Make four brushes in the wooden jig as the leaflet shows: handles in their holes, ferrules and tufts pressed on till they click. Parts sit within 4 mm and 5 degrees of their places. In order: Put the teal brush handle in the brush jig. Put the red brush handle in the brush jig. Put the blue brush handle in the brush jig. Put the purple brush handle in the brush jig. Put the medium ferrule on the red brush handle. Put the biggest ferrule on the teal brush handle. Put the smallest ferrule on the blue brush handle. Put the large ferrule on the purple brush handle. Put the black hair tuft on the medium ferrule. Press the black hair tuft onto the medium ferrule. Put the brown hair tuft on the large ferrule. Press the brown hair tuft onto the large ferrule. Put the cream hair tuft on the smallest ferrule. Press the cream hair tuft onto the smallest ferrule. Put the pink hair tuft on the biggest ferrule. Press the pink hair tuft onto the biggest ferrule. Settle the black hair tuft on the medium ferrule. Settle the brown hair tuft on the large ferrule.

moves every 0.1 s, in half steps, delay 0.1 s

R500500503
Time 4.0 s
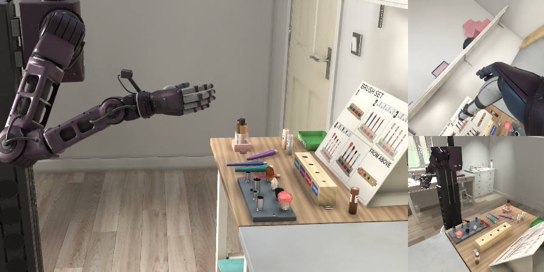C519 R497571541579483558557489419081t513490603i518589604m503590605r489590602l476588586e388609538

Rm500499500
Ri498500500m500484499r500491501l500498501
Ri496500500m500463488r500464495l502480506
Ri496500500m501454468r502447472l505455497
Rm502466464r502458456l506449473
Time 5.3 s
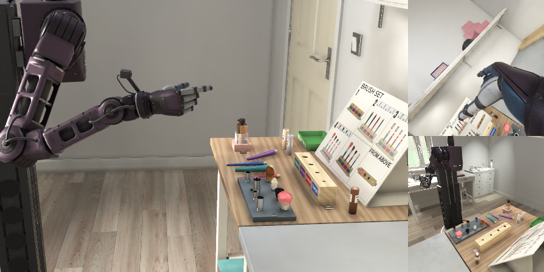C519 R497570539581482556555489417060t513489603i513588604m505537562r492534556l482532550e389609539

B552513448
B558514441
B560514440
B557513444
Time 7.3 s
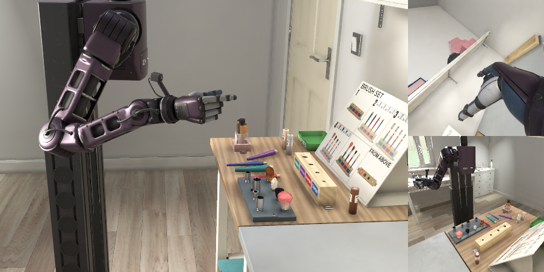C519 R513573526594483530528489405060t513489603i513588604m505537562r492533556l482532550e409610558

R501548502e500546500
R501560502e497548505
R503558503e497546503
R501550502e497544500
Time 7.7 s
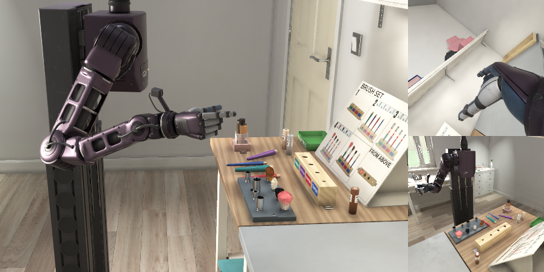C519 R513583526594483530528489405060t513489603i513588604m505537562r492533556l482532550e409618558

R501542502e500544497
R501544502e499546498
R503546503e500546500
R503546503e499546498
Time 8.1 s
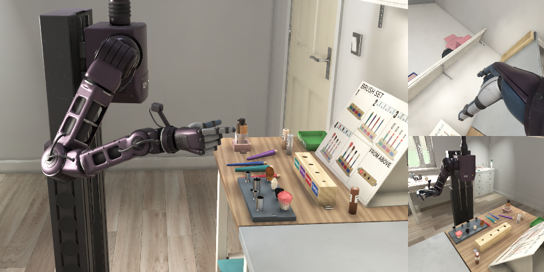C519 R513592526594483530528489405060t513489603i513588604m505537562r492533556l482532550e408627558

R501546502e499546498
R501548502e499546498
R501546502e499546498
R501544504e500546500
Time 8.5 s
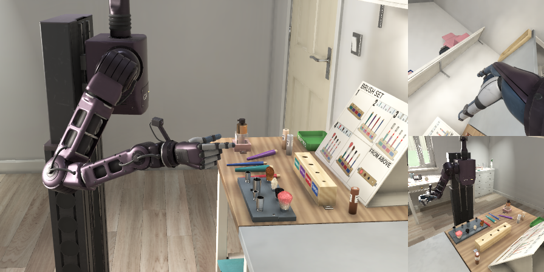C519 R513602526594483530528489405060t513489603i513588604m505537562r492533556l482532550e408638558

R501542504e502546499
R501546502e500546500
R501546502e500546497
R501546502e500546497
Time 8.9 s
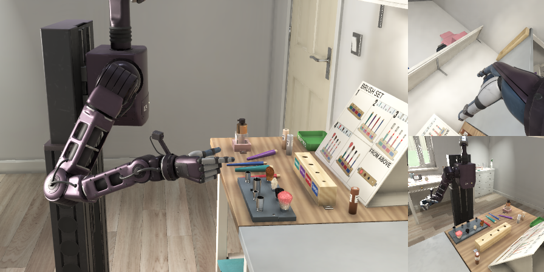C519 R513609526594483530528489405060t513489603i513588604m505537562r492533556l482532550e408645558

R501546502e500548497
R501542502e502548496
R501534502e503546495
R501520502e503532495
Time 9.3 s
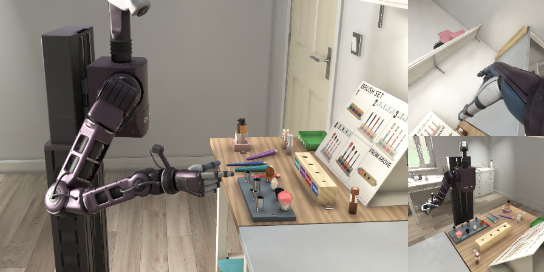C519 R513618526594483530528489405060t513489603i513588604m505537562r492533556l482532550e409654558

R501508502e500514497
hold
hold
hold
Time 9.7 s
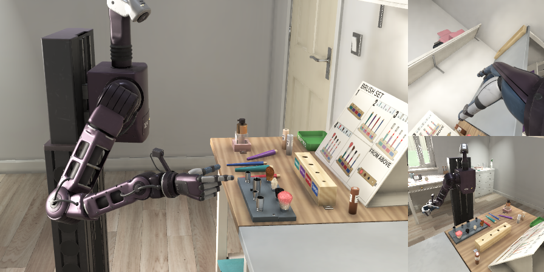C519 R513619526594483530528489405060t513489603i513588604m505537562r492533556l482532550e409658558

hold
R504500505
R510500509500498500500
R521496519499494498500
R533492530497490497500
R544488544496486495500
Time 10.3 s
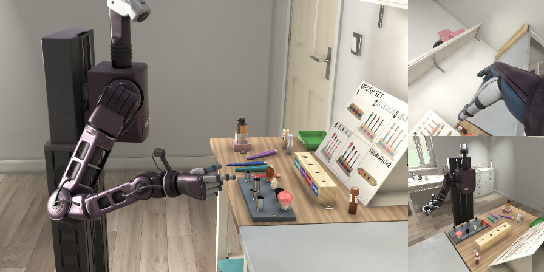C519 R515619528593482532530489405060t513489603i513588604m505537562r492533556l482532550e412659557

R556482558493482495500e551514489
R562476571491476495500e562516484
R569468586486472493500e573514481
R570460600484470490500e583510478
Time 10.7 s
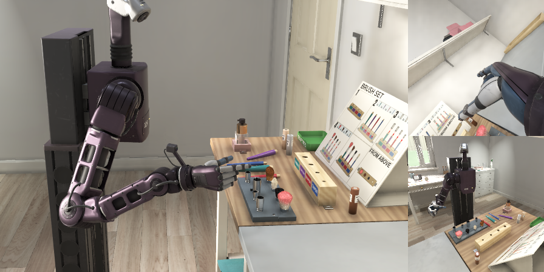C519 R524616538589481542540484410060t513489603i513588604m505537562r492533556l482532550e420661556

R573448616478466489500e594504476
R569440630474464488500e603498474
R559434643467460486500e609490472
R547430653463460484500e613480471
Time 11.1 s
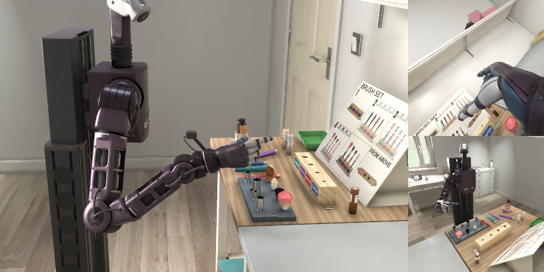C519 R537607559576481562556470422060t513489603i513588604m505537562r492533556l482532550e438663552

R532428661456458482500e618468470
R518430665450460477500e618456470
R502438668443460475500e617444468
R488450664437462472500e614432468
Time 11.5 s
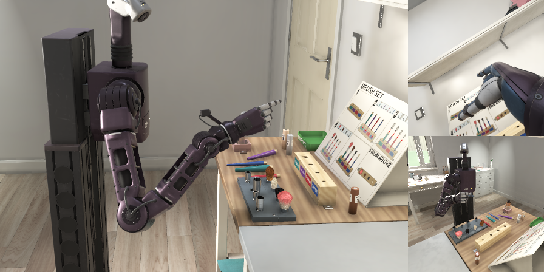C519 R543594589556493583567445450060t513489603i513588604m505537562r492533556l482532550e460659548

R475464654432464471500e607420466
R467482642429468468500e598408468
R462498626425472466500
R460516609422474463500
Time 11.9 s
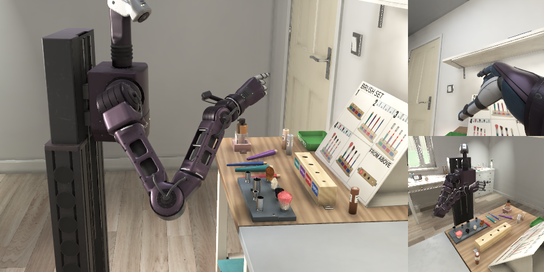C519 R539587619537522590561421494060t513489603i513588604m505537562r492533556l482532550e481645544

R464528588421478464500e568384469
R470540564422482463500e554384471
R478548542422484463500e542382475
R487552519425488466500e527386473
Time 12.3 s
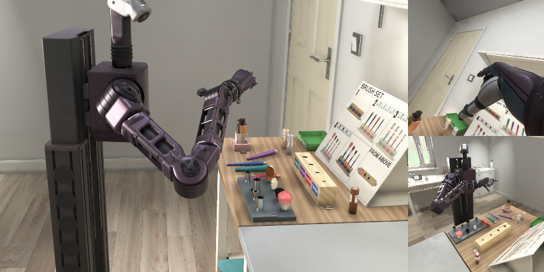C519 R533593636534556576538418543060t513489603i513588604m505537562r492533556l482532550e494625539

R494554499426490468500e516388476
R503550482432494471500e505394475
R508544470436494473500e498404478
R512538459438498476500e493410482
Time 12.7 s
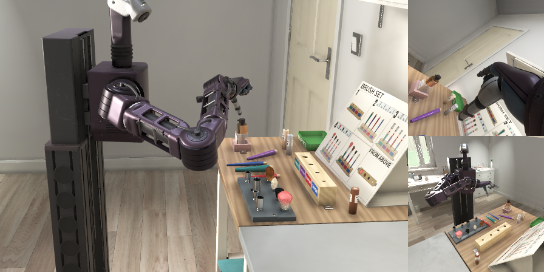C519 R532604636545576546518441579060t513489603i513588604m505537562r492533556l482532550e498605535

R513532453444498479500
R513526450449500483500e484426487
R515520449456500485500e480430488
R513514450461502488500e477436485
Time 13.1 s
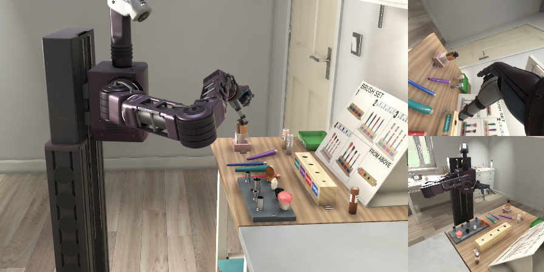C519 R535611625558580515510475596060t513489603i513588604m505537562r492533556l482532550e495586531

R511510454468502490500e480452491
R509506461474502493500e482462491
R506502469479502494500e486472496
R505502478485502497500e490480498
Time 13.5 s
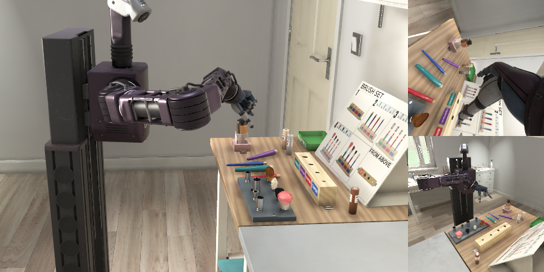C519 R538613616563578500510493599060t513489603i513588604m505537562r492533556l482532550e492580529

R501502486490502498500e493488498
R501500494
hold
hold
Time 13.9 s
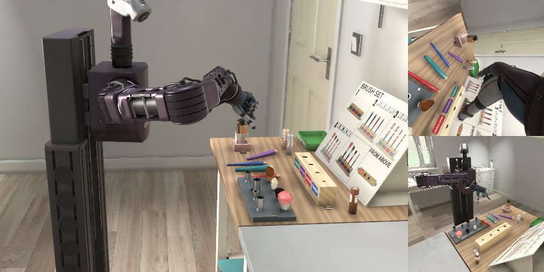C519 R538613612564577493511500599060t513489603i513588604m505537562r492533556l482532550e491577529

hold
hold
hold
R498500504
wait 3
B501502500
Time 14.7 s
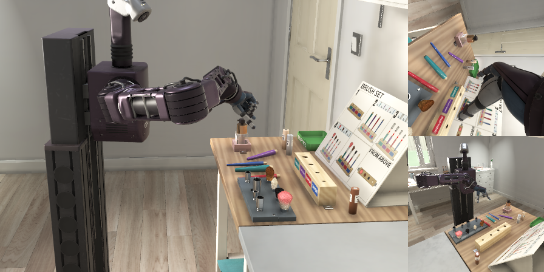C519 R538613613564577493511500599060t513489603i513588604m505537562r492533556l482532550e491577529

B506512500
B513526500
R503500510 B519537500
B520537501
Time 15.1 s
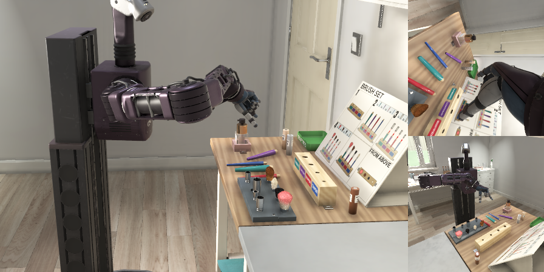C519 R542613619564577493511499599060t513489603i513588604m505537562r492533556l482532550e494577534

B515529501
B508515500
hold
hold
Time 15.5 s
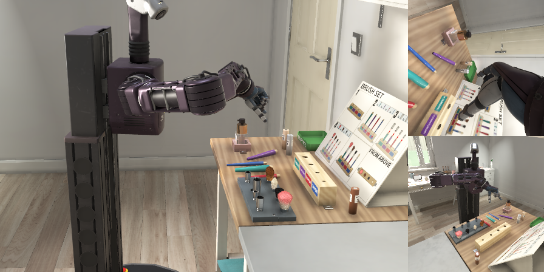C519 R549613630564577493511500599060t513489603i513588604m505537562r492533556l482532550e501577545

hold
hold
hold
hold
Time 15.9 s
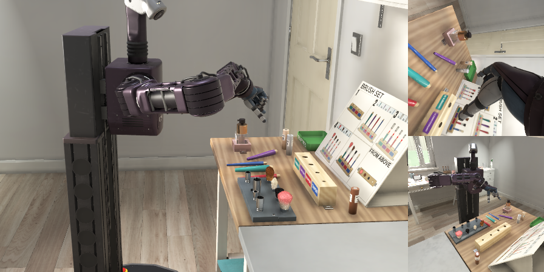C519 R548613629564577493511500599060t513489603i513588604m505537562r492533556l482532550e501577545

hold
R500506503499500506500t500504501i499496501
R503514503500498513500t500512501i499488501
R505528503501496523500t500513501i500488501
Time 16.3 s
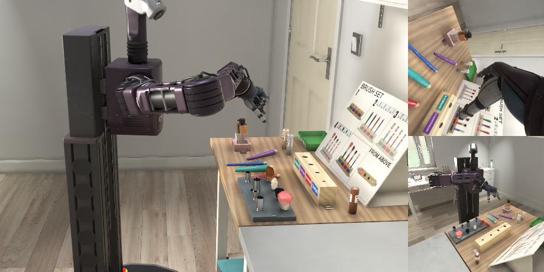C519 R548614629562578493511500599056t513492604i513584605m505537562r492533556l482532550e501577545

R508538501502496530500t500512500i500491499
R508546501501494538500t500511500i500492499
R510550502502494543500t500513500i500490500
R510554502502494543500t500505500i500496500
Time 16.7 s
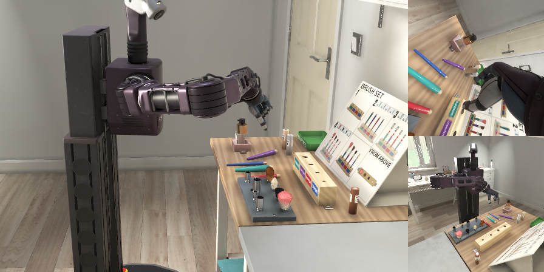C519 R549622629545589496507501600033t513508605i513570605m505537562r492533556l482532550e503579547

R510554502502494543500t501519497i502482497m500500498r500501498l500501499
R510554502502492543500t500502500i500495500m501500500r500501500l500501500
R511554504502492543500m500500501
R511554504502494543500t499496501r500500501l500500501
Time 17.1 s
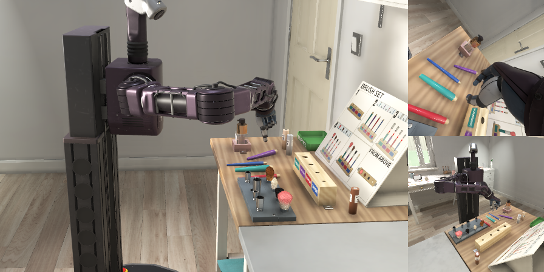C519 R550633629518598498502501600016t513519604i513559605m505537561r492534555l482533550e508584551

R511554504500494544500
R510554502501494541500
R510550502501494538500
R507538502500496528500e523524533
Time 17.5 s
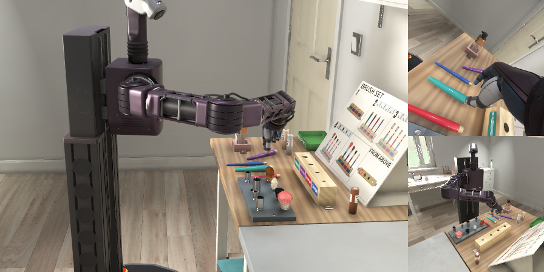C519 R552644630487599499497500600020t512517605i513561605m505537562r492534556l482533550e516595559

R503524503501498520500
R500512503
R498504501500500503500
hold
